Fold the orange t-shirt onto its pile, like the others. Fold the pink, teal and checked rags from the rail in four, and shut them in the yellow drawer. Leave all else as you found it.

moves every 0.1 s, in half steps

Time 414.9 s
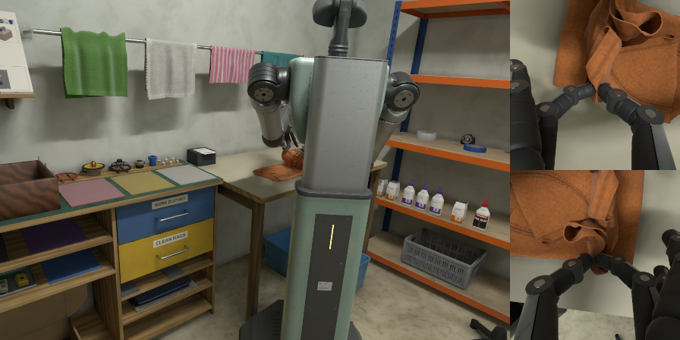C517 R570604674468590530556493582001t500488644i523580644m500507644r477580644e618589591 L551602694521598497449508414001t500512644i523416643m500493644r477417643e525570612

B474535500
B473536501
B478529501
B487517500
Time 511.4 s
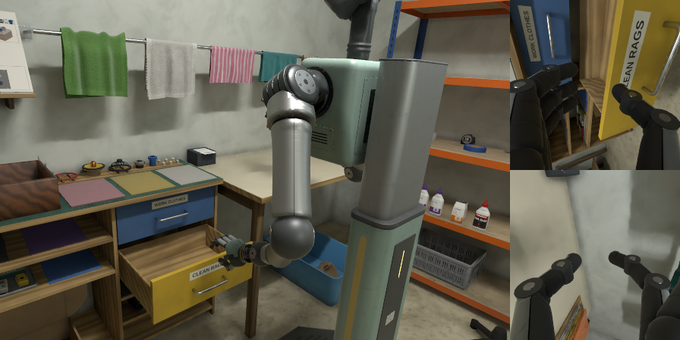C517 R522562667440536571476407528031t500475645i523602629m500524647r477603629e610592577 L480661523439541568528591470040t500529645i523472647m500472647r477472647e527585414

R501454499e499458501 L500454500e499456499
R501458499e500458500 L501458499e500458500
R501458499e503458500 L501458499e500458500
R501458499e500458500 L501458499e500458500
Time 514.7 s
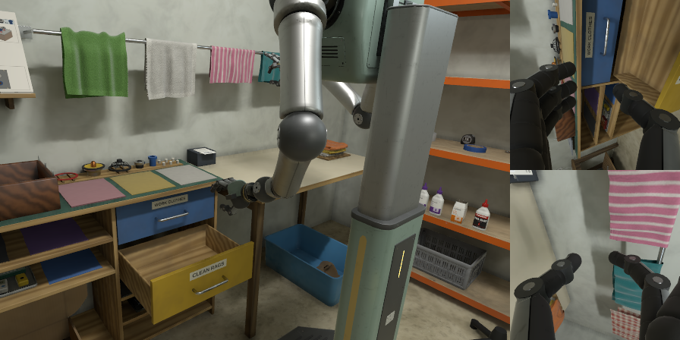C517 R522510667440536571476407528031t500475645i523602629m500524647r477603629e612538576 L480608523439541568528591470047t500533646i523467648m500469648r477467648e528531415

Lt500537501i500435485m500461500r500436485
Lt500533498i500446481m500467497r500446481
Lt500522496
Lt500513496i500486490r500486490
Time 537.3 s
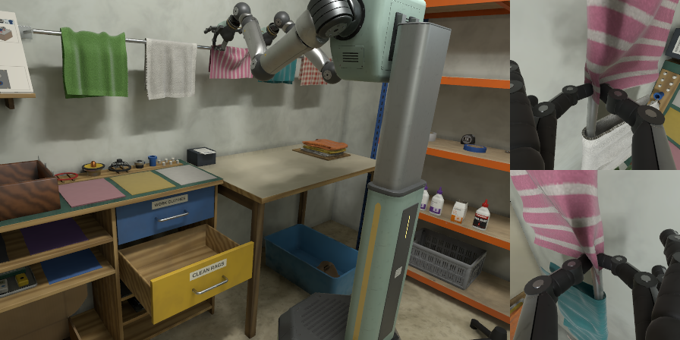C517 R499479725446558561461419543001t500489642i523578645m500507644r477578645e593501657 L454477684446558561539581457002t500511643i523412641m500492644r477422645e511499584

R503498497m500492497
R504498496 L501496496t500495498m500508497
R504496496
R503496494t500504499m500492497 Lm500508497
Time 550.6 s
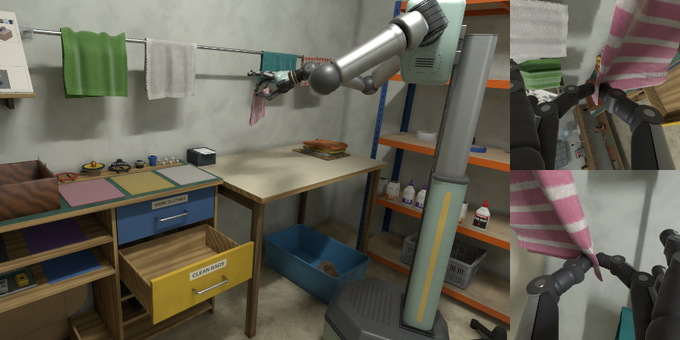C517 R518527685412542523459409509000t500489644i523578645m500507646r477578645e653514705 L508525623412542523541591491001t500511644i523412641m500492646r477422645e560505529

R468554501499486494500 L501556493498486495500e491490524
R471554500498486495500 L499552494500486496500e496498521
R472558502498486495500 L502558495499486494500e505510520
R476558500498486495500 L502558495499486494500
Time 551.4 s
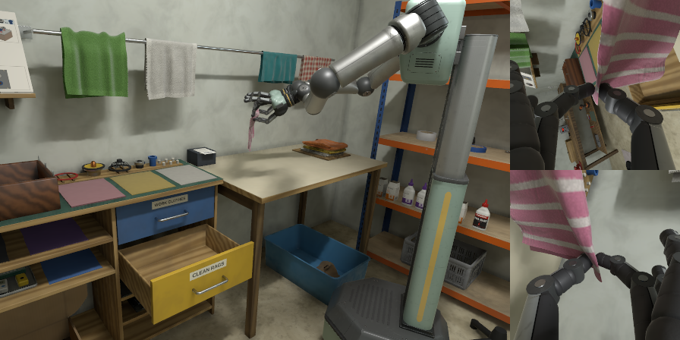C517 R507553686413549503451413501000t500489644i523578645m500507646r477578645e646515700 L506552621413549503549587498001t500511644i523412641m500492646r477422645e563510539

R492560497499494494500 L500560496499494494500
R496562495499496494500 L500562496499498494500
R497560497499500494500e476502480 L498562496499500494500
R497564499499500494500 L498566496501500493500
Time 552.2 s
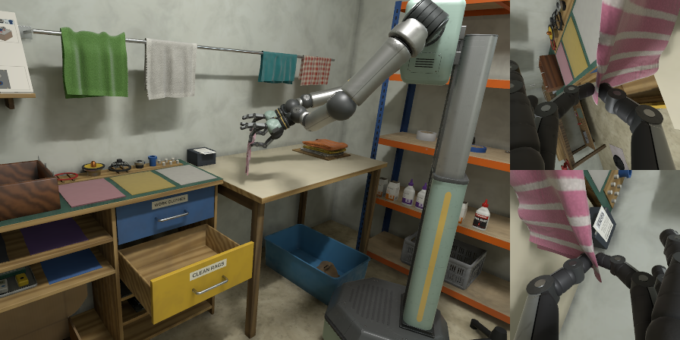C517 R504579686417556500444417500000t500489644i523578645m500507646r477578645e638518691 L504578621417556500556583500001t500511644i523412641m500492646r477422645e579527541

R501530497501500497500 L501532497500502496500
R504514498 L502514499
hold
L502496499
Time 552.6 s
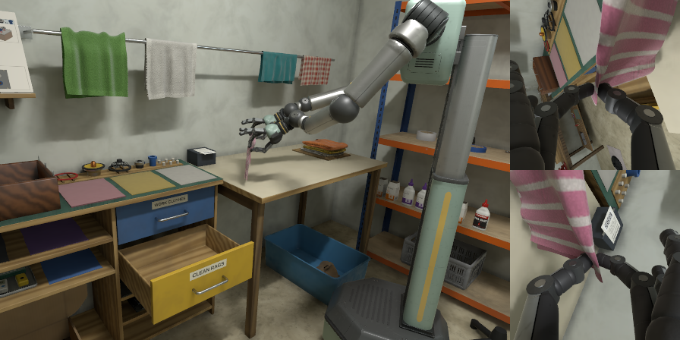C517 R504585686419558500442419500000t500489644i523578645m500507646r477578645e636518688 L504584621419558500558581499001t500511644i523412641m500492646r477422645e581529542

R502498499
hold
hold
hold
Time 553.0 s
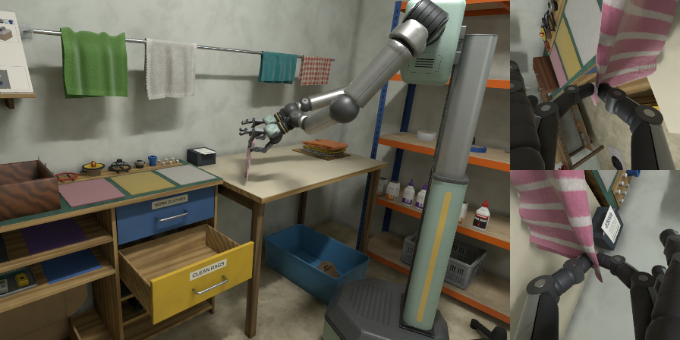C517 R504585686419558500442419500000t500489644i523578645m500507646r477578645e636518688 L504584621419558501558581499001t500511644i523412641m500492646r477422645e581529542

L500496500
hold
hold
hold
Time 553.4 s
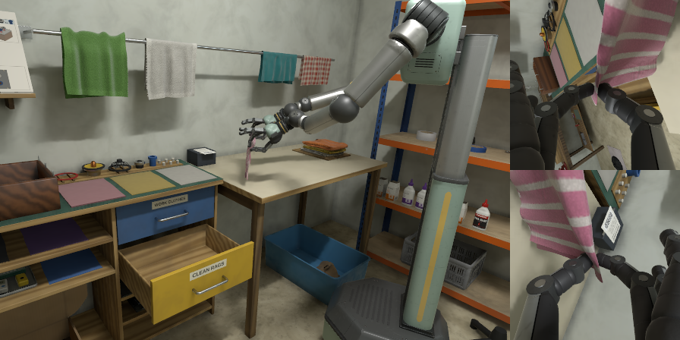C517 R504585686419558500442419500000t500489644i523578645m500507646r477578645e636518688 L504584621419558501558581499001t500511644i523412641m500492646r477422645e581529542

hold
R504508500 L505508498
R509520500 L508520499
R513530501497502499500 L513530499
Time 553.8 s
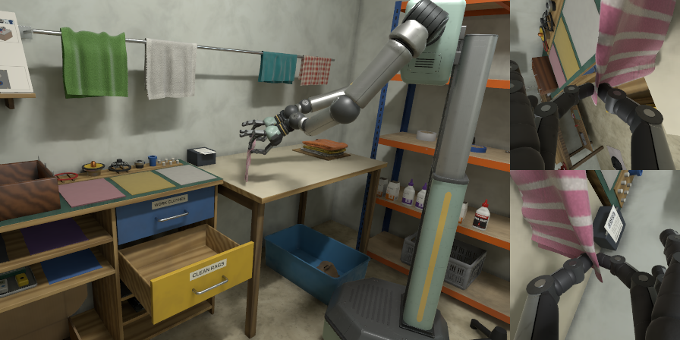C517 R505587686419558501442419500000t500489644i523578645m500507646r477578645e636519688 L504586621419558501558581499001t500511644i523412641m500492646r477422645e582529543

R516534502 L517532499501498502500
R522534501500500500500 L523534498
R526530499 L526530499
R529528500 L530528498
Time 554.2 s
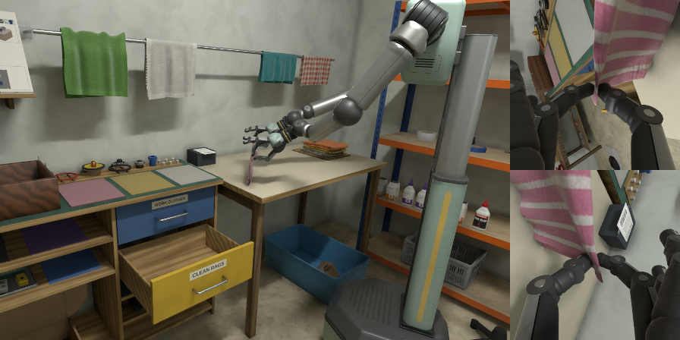C517 R509596687419558501442419501000t500489644i523578645m500507646r477578645e638521686 L509594621418558500558582500001t500511644i523412641m500492646r477422645e586531545

R531528497 L532528499
R534526498 L534530498
R539526498 L537526499
R539526498 L539526498
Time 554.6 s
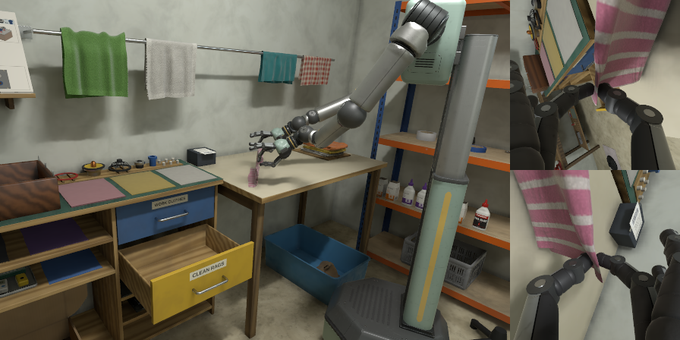C517 R517602687419559501441419501000t500489644i523578645m500507646r477578645e643525687 L516601621418558500558582500001t500511644i523412641m500492646r477422645e590534546

R538526496 L539526498
R536526497e517506503 L537526499e514506507
R537526499 L534526498
R535526500 L535526500
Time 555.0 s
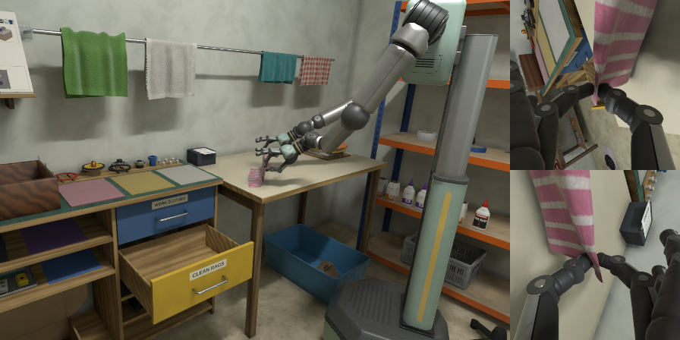C517 R524607687419558500442419501000t500489644i523578645m500507646r477578645e649527688 L523606621418558500558582500001t500511644i523412641m500492646r477422645e593535548

R534526498 L537526499
R534524498 L536526497
R536526497 L534526498
R534526498 L535526500
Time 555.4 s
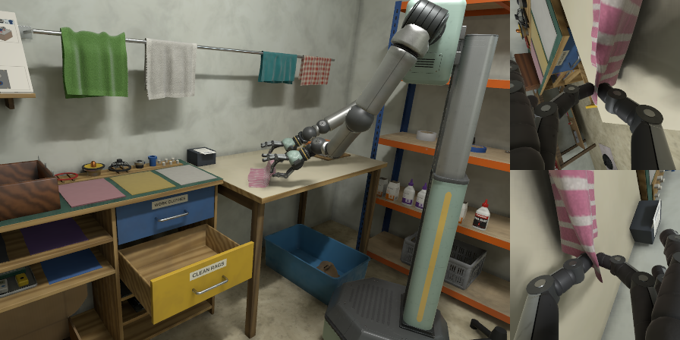C517 R531613686419558500442419501000t500489644i523578645m500507646r477578645e653529687 L530612621418558500558582500001t500511644i523412641m500492646r477422645e598537550

R534526498 L534526498
R534524498 L534524498
R534522498 L536524497
R537522499 L537524499
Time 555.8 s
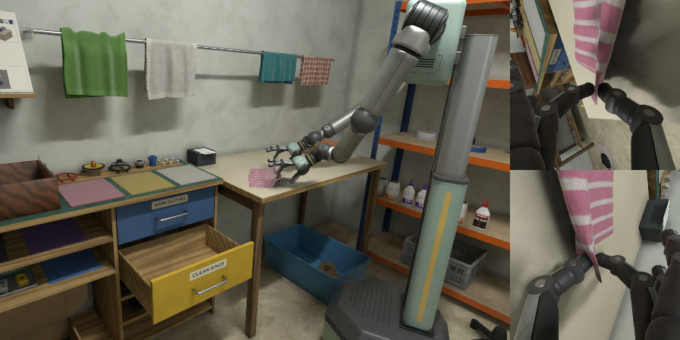C517 R539620686419558500442419501000t500489644i523578645m500507646r477578645e658531687 L539619621418558500558582500001t500511644i523412641m500492646r477422645e603539553

R537522499 L537522499
R535520500 L534520498
R530516498 L530516499
R525514497 L525512497e507502506
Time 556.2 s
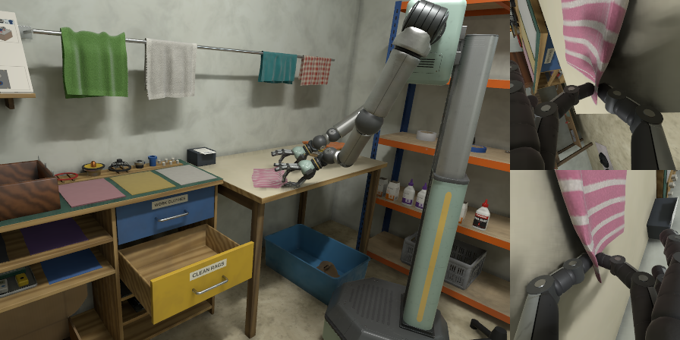C517 R546624686419558500442419501000t500489644i523578645m500507646r477578645e663532687 L546623621418558500558582500001t500511644i523412641m500492646r477422645e608540556

R519508498 L518508496e503500501
L510504498
hold
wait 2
R501498497
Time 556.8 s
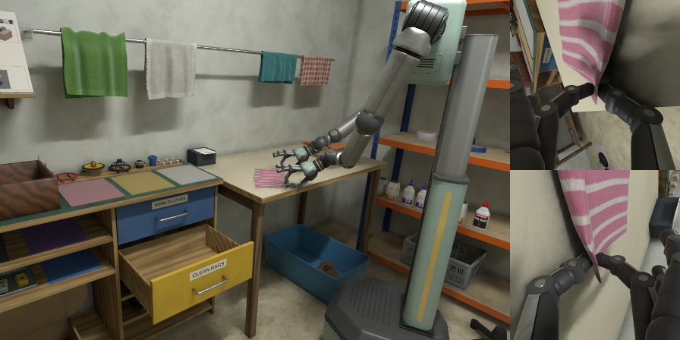C517 R548625686419558500442419501000t500489644i523578645m500507646r477578645e664533687 L547624621418558500558582500001t500511644i523412641m500492646r477422645e609540556

L501498497500502500500
L501500497
hold
hold
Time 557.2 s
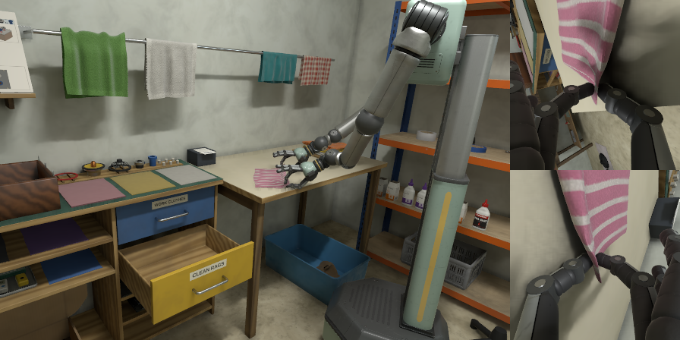C517 R548625686419558500442419501000t500489644i523578645m500507646r477578645e664533687 L547624621418558501558582500001t500511644i523412641m500492646r477422645e609540555

hold
R506498499 L505498498
R510498498 L510500498
R513500499 L512500497
R510498498 L510498498
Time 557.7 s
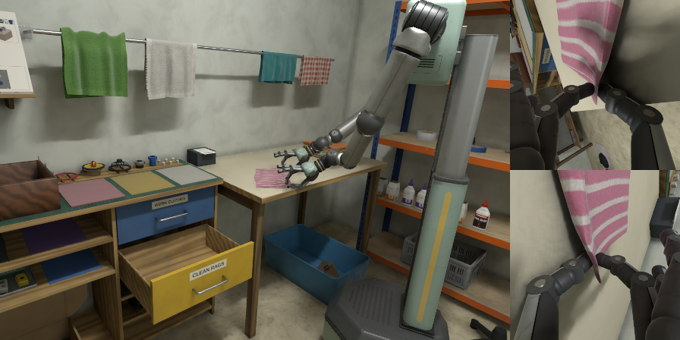C517 R549626686419558500442419501000t500489644i523578645m500507646r477578645e666533687 L549625621418558501558582500001t500511644i523412641m500492646r477422645e609541555

R505498498 L506498499
hold
L501498497
hold
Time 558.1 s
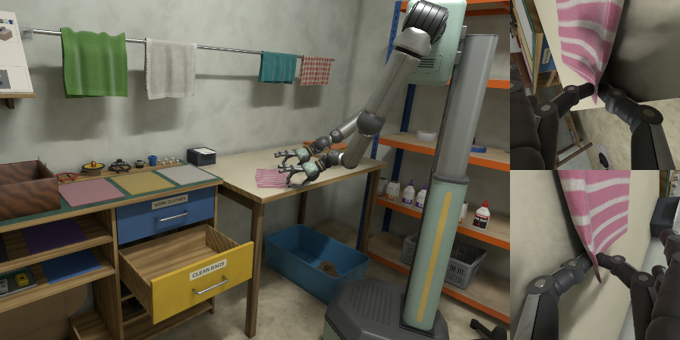C517 R550626686419558500442419501000t500489644i523578645m500507646r477578645e666533687 L550625621418558501558582500001t500511644i523412641m500492646r477422645e610541556

hold
R501496497t500506498i500506497m500490496r500506497 L499496498t500493498i500496497m500510496r500494497
R501494497t500501500i500516491m500499499r500514493 Lt500499499i500492494m500502499r500487493
R499494498t500495501i500518489m500507501r500518489 L499494498t500505501i500486489m500494501r500482489
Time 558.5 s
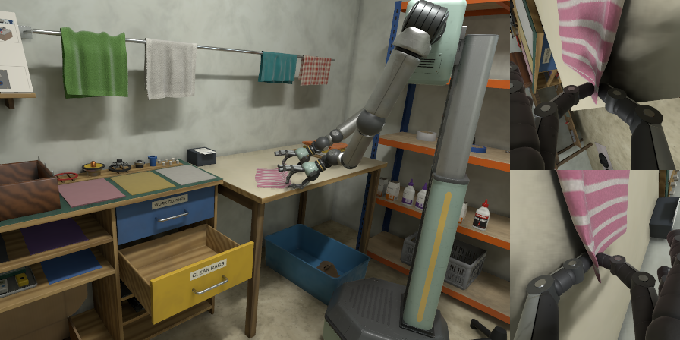C517 R550625686419558500442419501000t500489644i523584642m500507646r477584642e666533687 L549624621418558501558582500001t500511644i523411640m500492646r477417642e610541555

R499494498t500497501i500517489m500505501r500514491 L499494498t500503500i500486489m500496501r500485491
R502494499t500494501i500511492m500508501r500512491 L501494497t500506501m500492501r500490493
R504494498t500498500i500507494m500503500 L501494497t500502500i500496496m500497500r500492494
R504492498t500495500m500505500r500505496 L501494497t500504500i500498498m500495500
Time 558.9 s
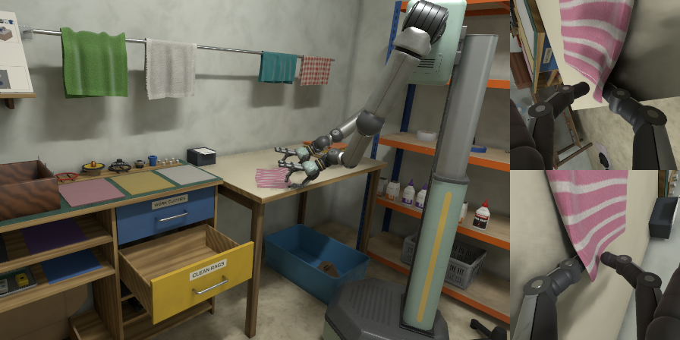C517 R550624686419558500442419501012t500485645i523601630m500514646r477601631e667533688 L549623621418558501558582500012t500516645i523398630m500486646r477399631e609541555

Rt500495500i500501499m500505500 L502494499t500505500i500499499m500495500
Rt500495500
R501498497
Ri500503497 L501498497
hold
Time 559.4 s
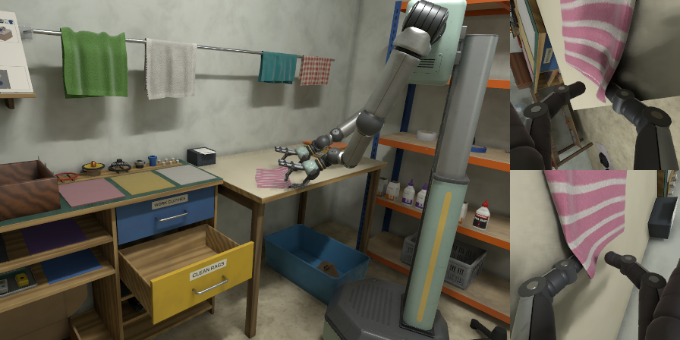C517 R550624686419558500442419501022t500480645i523601631m500519647r477602630e667533688 L549623621418558501558582500021t500520645i523397629m500481647r477397629e609541555

Lt500501500
R506496499t500499500i500503497m500501500 L507498497t500502500m500499500
R514494498 L516496497t500501500
R525494497t500498500m500502500 L526494499t500503500m500498500
R531492497t500499500m500501500e524494515 L534492498t500501500m500499500
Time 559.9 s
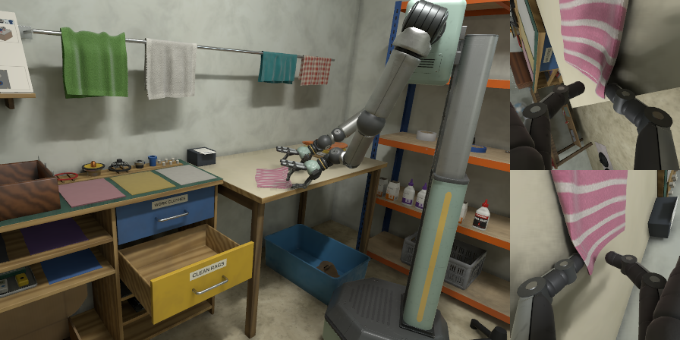C517 R553623686419559500441419501024t500478645i523600631m500520647r477602630e670532689 L552622621418558501558582500024t500521645i523397629m500480647r477397629e610541554

R533490500t500498500m500502500e525492517 L534490498t500502500m500498500
R528490498e524494514 L530490498
R521486497e520494511 L522486499
R516482497e518492512 L514482498
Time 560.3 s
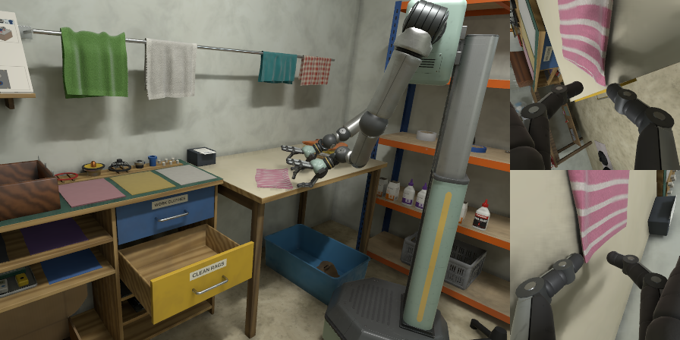C517 R558622686419559500441419501027t500477645i523600631m500522647r477602630e676531693 L558621621418558501558582500027t500523645i523397629m500478647r477397629e612542554

R513476499e517490514 L510476498
R510472498e516490517 L510474498
R509464500 L510468498
R508462499 L507462497
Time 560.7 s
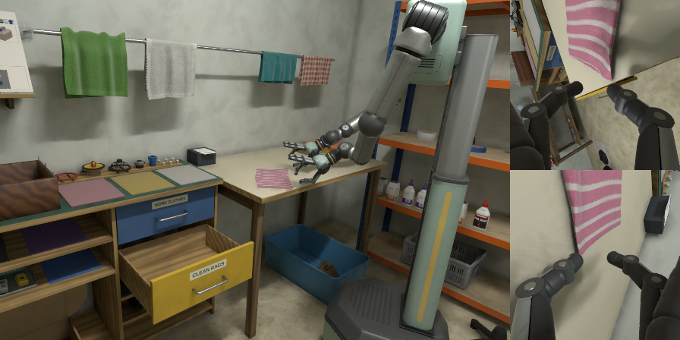C517 R561617686419559500441419501027t500477645i523600631m500522647r477602630e680528697 L561616621419558501558581500028t500523645i523397629m500478647r477397629e610541553

R505464498 L505464498
R505472496 L504472500
R504476498 L509476509502500499500e538510496
R502478499 L505478502e579520486
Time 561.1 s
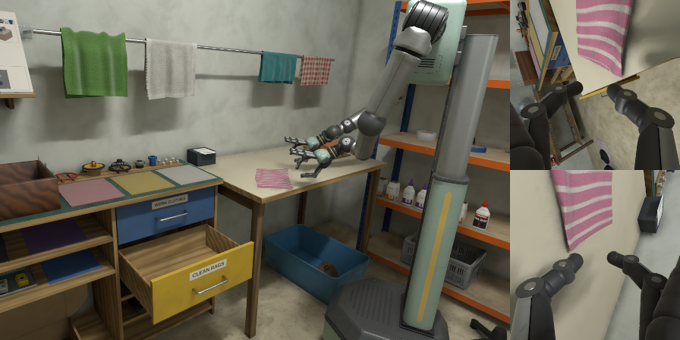C517 R562610686419559500441419501027t500477645i523600631m500522647r477602630e683526700 L562609621419558501558581500028t500523645i523397629m500478647r477397629e612542552

R502476499501500502500 L502478490498498501500e566516486
R503476497 L499478487e530506493
R500484496
R497494499 L499496498501500502500
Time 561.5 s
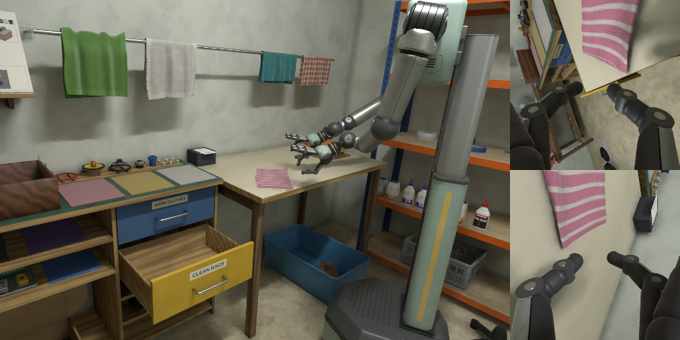C517 R562605686419558500442419501027t500477645i523600631m500522647r477602630e685524701 L562604621419558500558581500028t500523645i523397629m500478647r477397629e621544550

hold
hold
hold
R502498495 L501498497
